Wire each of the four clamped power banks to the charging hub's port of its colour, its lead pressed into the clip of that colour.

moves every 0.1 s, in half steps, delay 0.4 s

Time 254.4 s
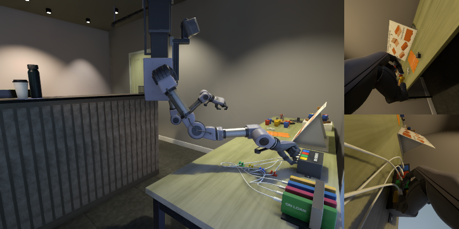C510 R654593451557570458573479565004t515532608i522557610m505545563r488544556l472541551e533557475 L611551629548573549418518555015t515474608i523433609m505456574r489460566l473462560e508569616

R521488478
hold
hold
R517490483
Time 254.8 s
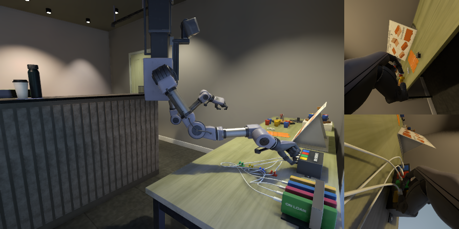C510 R654593451557571458573479565004t515532608i522557610m505545563r488544556l472541551e534557475 L611551629548573549418518555015t515474608i523433609m505456574r489460566l473462560e508569616

R514492485t503517493i499484491
R509496491t501506498i500494497
R502498496t500499500i500499500
R500500497i500501500
R500500497t500499500
Rt500499500i500502500
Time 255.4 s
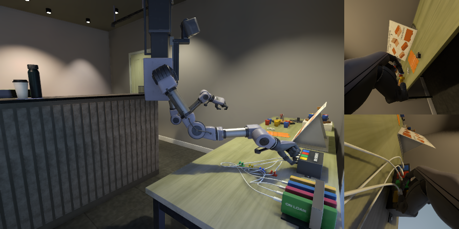C510 R654593451557570458573479565004t515532608i522557610m505545563r488544556l472541551e533557475 L611551629548573549418518555015t515474608i523433609m505456574r489460566l473462560e508569616

R500496497t500497500i500504500
R500492500t500496500i501505500
R496488505i500503500
R490482514t500500501i500503500m500499505r500498504l500498503
R486474525m500499506r500497506l500499504
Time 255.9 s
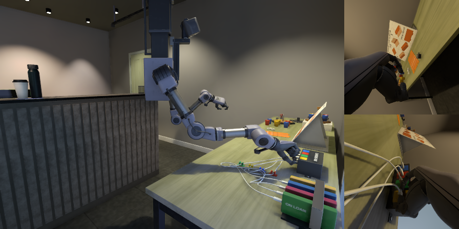C510 R654593451558570457573479565007t515530608i522558610m505545563r488544556l472541551e532558476 L612551628548573549418518555015t515474608i523433609m505456574r489460566l473462560e508569616

R484470536t500503501m500500506r500497507l501497506
R484470543t500502500m500500506r500499505l500498505
R486478539m500499505r500500504
R491486529m500499504r500500503l500500502
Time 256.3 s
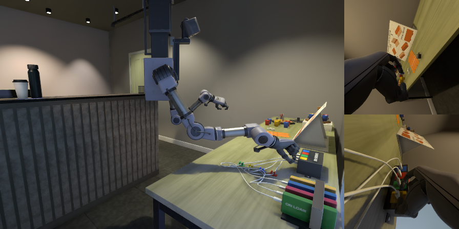C510 R653590452558570457573479565012t515526608i522563610m505545564r488543557l472540551e531559476 L612551628548573549418518555015t515474608i523433609m505456574r489460566l473462560e508569616

Rl500500502
R500496503m500500501
R500500500
hold
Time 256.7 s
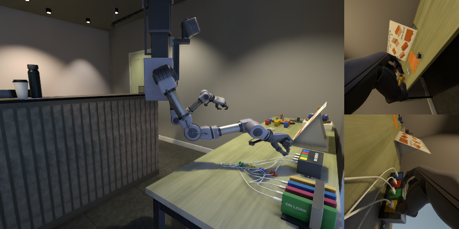C510 R650584461558570458573479565010t515529609i522564610m505544572r489540564l473538558e527562482 L612551628548573549418518555015t515474608i523433609m505456574r489460566l473462560e508569616

hold
hold
R508504504498500501500t500503500i500497500
R515508511495500503500t500502499i500497499
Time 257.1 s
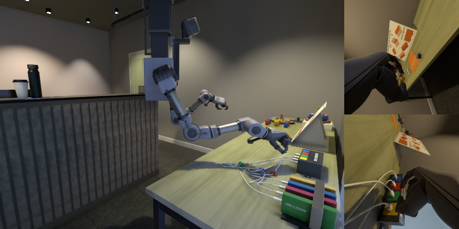C510 R649583462558570457573479565010t515529608i522564610m505543574r489540566l473538560e527562483 L612551628548573549418518555015t515474608i523433609m505456574r489460566l473462560e508569616

R528512519492502506500t501509497i499491496m500500498r500500498l500500498
R536518523489502508500t500501500i500499500m500500501r500500501l500500499
R541522527488502511500t501503499i500496499m500500499r500500499
R542524529486502512500t501508497i499492497m500500497r500500498l500500498
R536524523489502508500t500498501i500502501m500500501r500500501l500500501
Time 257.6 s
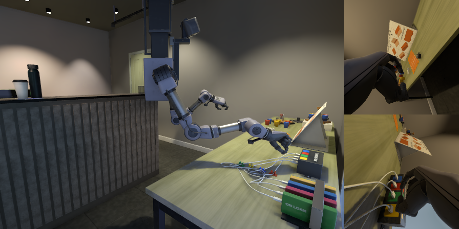C510 R651584463557570456573481565007t515531608i522562610m505543574r489540566l473538560e529561485 L612551628548573549418518555015t515474608i523433609m505456574r489460566l473462560e508569616

R527524518492500506500m500500502r500500501
R516524506t499494503r500500502
R507520500
R503516498
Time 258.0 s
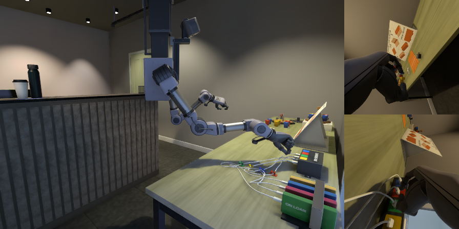C510 R659589468551570449575492565000t516536607i522556608m505543573r489540565l473538558e539555491 L612551628548573549418518555015t515474608i523433609m505456574r489460566l473462560e508569616

R502508499
R500504500
hold
hold
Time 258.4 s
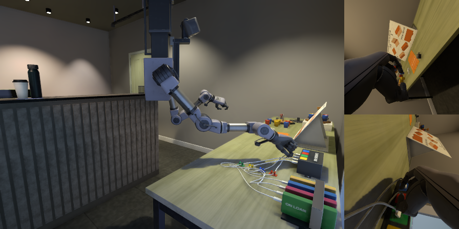C510 R663594470549569447576497565004t516533608i522560609m505543574r489540566l473538559e544551493 L612551628548573549418518555015t515474608i523433609m505456574r489460566l473462560e508569616

Rt500503499i500499500
Rt500507500i500495500
R500502500t500506500
Ri499495500
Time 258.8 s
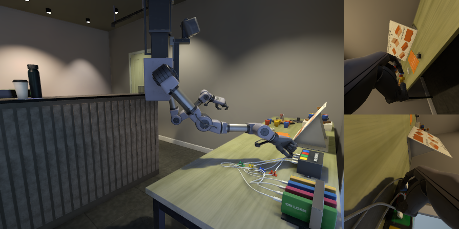C510 R663595470549569447576496565005t515532609i522561609m505543574r489540566l473538559e544551493 L612551628548573549418518555015t515474608i523433609m505456574r489460566l473462560e508569616

Rt500503500i499495500
Ri499495500
R502500499t500503500i499495500
Rt500504500i499495499
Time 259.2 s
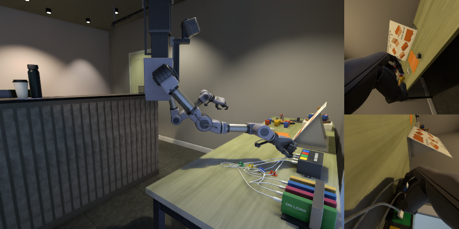C510 R663595470549569447576496565000t515537609i522556610m505543574r489540566l473538559e544551493 L612551628548573549418518555015t515474608i523433609m505456574r489460566l473462560e508569616

Rt500500499i499494498
Rt501505497i500495497m500500499
Rt502513492i499488491m500500497r500500497l500500498
Rt504521488i499483486
Rt504521487i499482485m500500497r500500497l500500497
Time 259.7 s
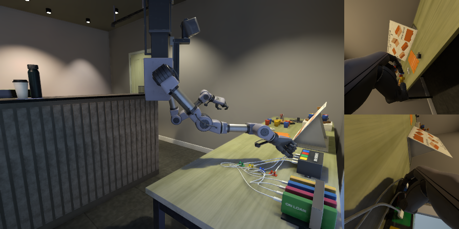C510 R663595471549569447576496565000t515539609i521552611m505543574r489540566l473538559e544551493 L612551628548573549418518555015t515474608i523433609m505456574r489460566l473462560e508569616

R498500501i499483487m500500497r500500497
Rt503518489m500500497r500500497l500500498
Rm500500497l500500498
Rm500500497r500500497l500500498
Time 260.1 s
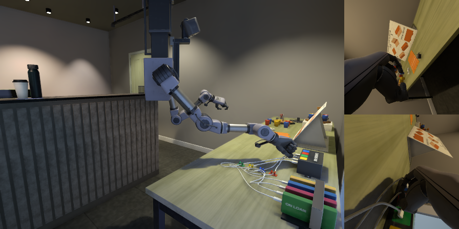C510 R663595470549569447576497565000t516541607i521549608m505543572r489540563l473538558e544551493 L612551628548573549418518555015t515474608i523433609m505456574r489460566l473462560e508569616

R503496500m500500497l500500498
R506492501m500500497r500501497l500501498
R506490498m500500497l500501498
R508492494r500501498l500501498
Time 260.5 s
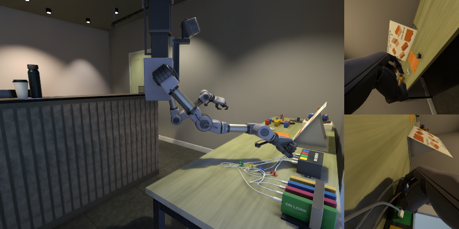C510 R663595470549569447576497565000t515542607i521549608m505544568r489540560l473538555e544551493 L612551628548573549418518555015t515474608i523433609m505456574r489460566l473462560e508569616

R509494491m500501498r500501499
R510492490r500501499l500501499
R514492488r500502499l500501499
R514490485
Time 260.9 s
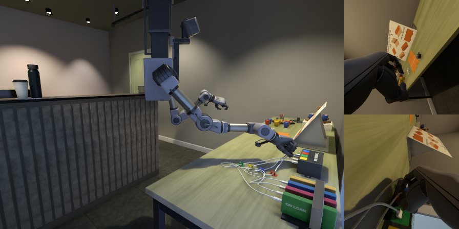C510 R664594470549569447576497565000t515542607i521549608m505544564r488541557l473539553e545550493 L612551628548573549418518555015t515474608i523433609m505456574r489460566l473462560e508569616

R516488484l500501499
R517486483
hold
hold
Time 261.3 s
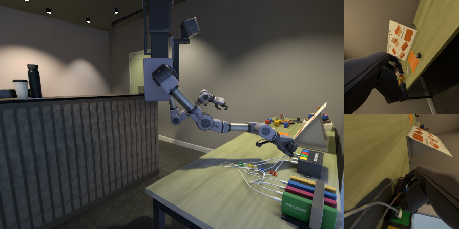C510 R664594470549570447576497565000t515542607i521549608m505545563r488543556l472540551e546549492 L611551629548573549418518555015t515474608i523433609m505456574r489460566l473462560e508569616

R516490484
R514492488
R509494491t502512494i499490493m500500502r500499502l500499502
R505498497t501500499i500502499m500499507r500499505l501497505
R504498499t501492502i501511502m500499508r500497508l500499506
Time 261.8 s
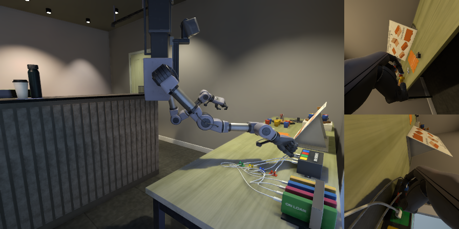C510 R664594470549570447576497565000t515542606i521549607m505545563r488543556l472540551e547549492 L611551629548573549418518555015t515474608i523433609m505456574r489460566l473462560e508569616

R504498499t501490502i501512502m500500506r500499507l500499507
Rt501490503i501513503m500500505r500499505
Rt500493502i500505501m500500504r500499503l500499503
R499498498
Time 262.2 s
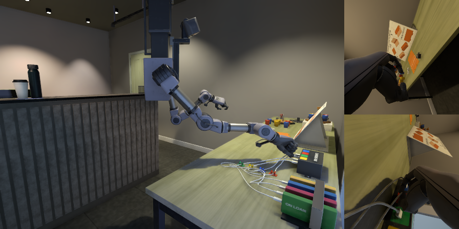C510 R664594470549569447576497565000t515541606i521549607m505544567r488542559l473538554e546549492 L612551628548573549418518555015t515474608i523433609m505456574r489460566l473462560e508569616

R497494500
R493490500t499500500i500501501
R488486496t500503499i500500501
R478488486i500499500
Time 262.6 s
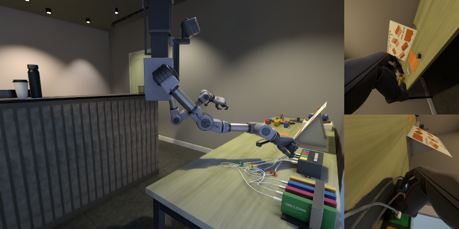C510 R665594470549569447576496565005t516531608i522561609m505543574r489540565l473538559e546549492 L612551628548573549418518555015t515474608i523433609m505456574r489460566l473462560e508569616

R473492475
R473502472t500501500
R477508475
R485512482
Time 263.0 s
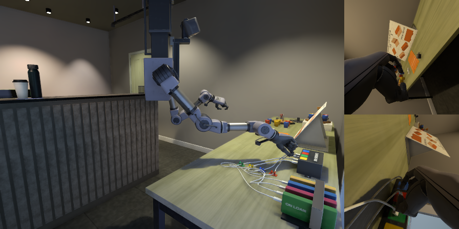C510 R663591469549569447576496565006t516531608i522562610m505544574r489540566l473538560e544551492 L612551628548573549418518555015t515474608i523433609m505456574r489460566l473462560e508569616

R491516487
R495516493i500499500
R499510498
hold
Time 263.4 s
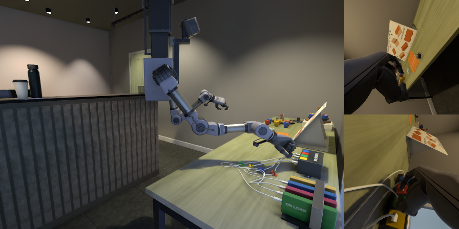C510 R657592464549569447576496565005t516533608i522561610m505544574r489540566l473538560e539555489 L612551628548573549418518555015t515474608i523433609m505456574r489460566l473462560e508569616

hold
hold
R497504500t500503500i500496500
Rt500504500i500495500
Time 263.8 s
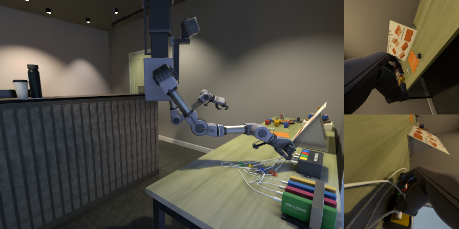C510 R657594463549569447576496565004t516533608i522560610m505544574r489540566l473538560e538556488 L612551628548573549418518555015t515474608i523433609m505456574r489460566l473462560e508569616

Rt500504500i500494500
Rt500504500i500494499
R499500498i500494499
Rt500503500i500495499
Rt500504500i500495499
R502498499i500495499
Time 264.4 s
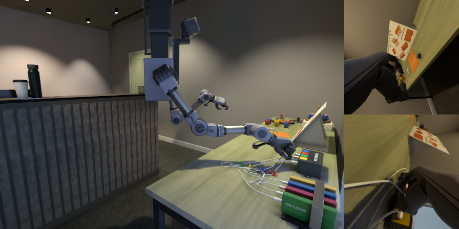C510 R656595463549569447576496565000t516536608i522556610m505544574r489540566l473538560e537556488 L612551628548573549418518555015t515474608i523433609m505456574r489460566l473462560e508569616

R505496497t500502499i500499499
R508494494t500508496i499492495m500500498r500500499l500500499
R509494491t502516491i499485489m500500497r500500497l500500497
R512494489t503521487i499481485
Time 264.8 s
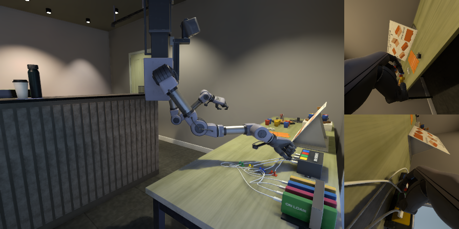C510 R656595462549569447576496565000t516538609i521552610m505544574r489540566l473538560e537556488 L612551628548573549418518555015t515474608i523433609m505456574r489460566l473462560e508569616

R512494489m500500497r500500497
R512492486i499483487m500500497r500500497l500500498
R514490485i499483488m500500497l500500498
R516490484t502518490m500500497r500500497l500500498
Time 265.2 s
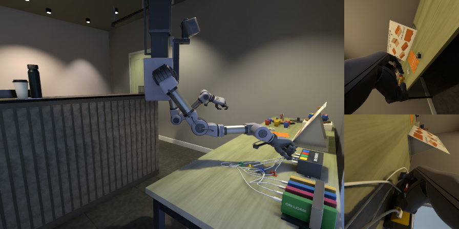C510 R657594462549569447576496565000t517540608i521550609m505544573r489540565l473538559e538555487 L612551628548573549418518555015t515474608i523433609m505456574r489460566l473462560e508569616

R517490483m500500497r500501497l500500498
Rm500500497l500501498
R515488482499502498500m500500497r500501498l500501498
Rm500500497r500501498l500501498
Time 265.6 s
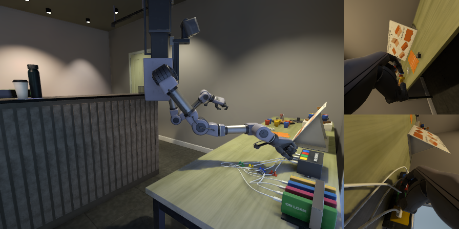C510 R657594462549570447576497565000t517541607i521549608m505544569r489540561l473538556e539554487 L611551629548573549418518555015t515474608i523433609m505456574r489460566l473462560e508569616

Rl500501498
Rm500501498r500501499
R514490485r500501499l500501499
R512492486l500501499
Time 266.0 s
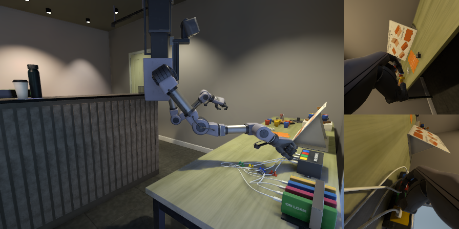C510 R658594461548570447576497565000t517540606i521549607m505544566r488541558l473538553e540554487 L611551629548573549418518555015t515474608i523433609m505456574r489460566l473462560e508569616

R508494490t502517491i499486490m500500501l500501500
R504496495t500508497i499495496m500499505r500499504l500499503
R502498496t499497501i501506501m500499509r500500507l500499504
R502500496t499493502i501510502m500501508r500498509l501497506
R503498498t499492503i501511503m500500506r500498507l500498506
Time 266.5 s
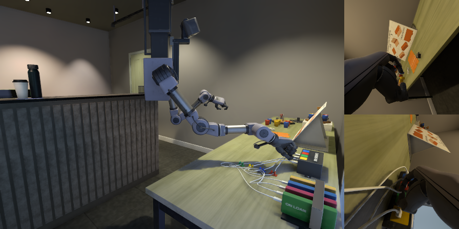C510 R658594461548570447576497565000t517540606i521549607m505545563r488542556l472540551e540554487 L611551629548573549418518555015t515474608i523433609m505456574r489460566l473462560e508569616

Rt500493502i501509502m500500504
R500496500t499496501i500503501
R498490501
R496484508i500499500
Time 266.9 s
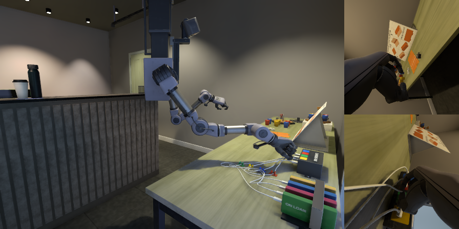C510 R657594462549569447576497565000t516538607i522554608m505544571r488542562l473539555e539555487 L612551628548573549418518555015t515474608i523433609m505456574r489460566l473462560e508569616

R494474516t500501500i500498500
R494468526
R493462532
R493468532t500501500
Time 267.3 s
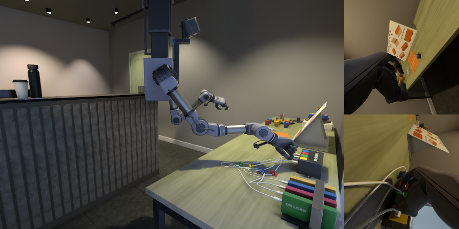C510 R657593461549569446576496565005t516532608i522561610m505544574r489540566l473537559e538555487 L612551628548573549418518555015t515474608i523433609m505456574r489460566l473462560e508569616

R496476525
R498488514
hold
hold
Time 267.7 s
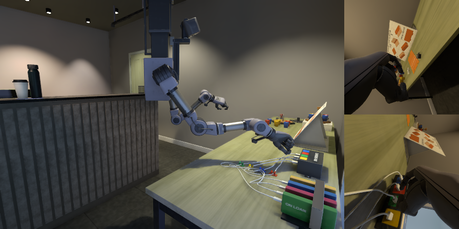C510 R656586467549569447576496565003t516533608i522559610m505544574r489540566l473537559e537556491 L612551628548573549418518555015t515474608i523433609m505456574r489460566l473462560e508569616

hold
R506506501500504500500i500499500
R513514501500510500500t500504498i499496498m500500499r500500499l500500499
R524524500500518500500t500501500i500499500m500499500r500501500l500501500
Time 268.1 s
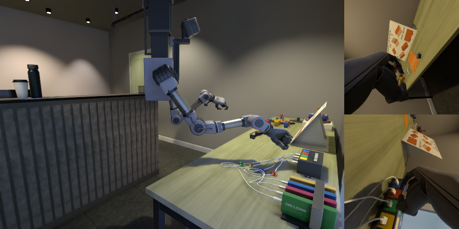C510 R655583470549569446576496565003t516534608i522559610m505544574r489540566l473537559e536557494 L612551628548573549418518555015t515474608i523433609m505456574r489460566l473462560e508569616

R530532501500522500500t500502499i500497499m500500499
R528536502500518500500t500500501i500501501m500500501l500500501
R523534501500512500500
R513526501r500499500
